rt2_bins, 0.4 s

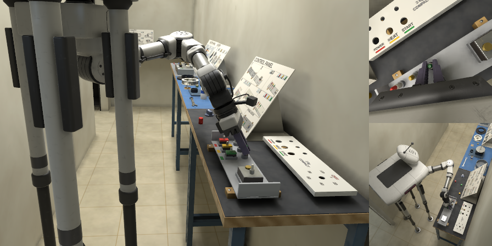R 245 -488 48, 0 -50 -86, -100 -2 0, 12. Base. Camera -611 -528 405, 91 25 -32, 27 -96 3

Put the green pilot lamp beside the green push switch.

0 128 128 129 128 128 128 203 128 128 128
